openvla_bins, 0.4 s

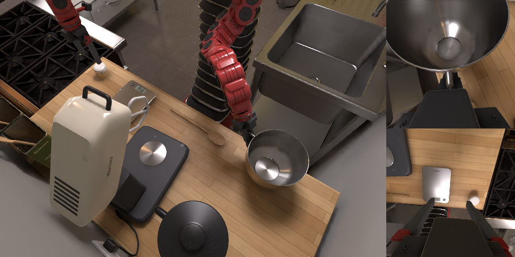R -391 -276 876, 4 47 88, -81 -50 30, 80. L 218 57 875, 34 74 59, -77 57 -28, 10. Camera 890, -4 -48 -88

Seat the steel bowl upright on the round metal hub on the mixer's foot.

128 128 128 128 128 128 255 123 114 105 127 128 128 4
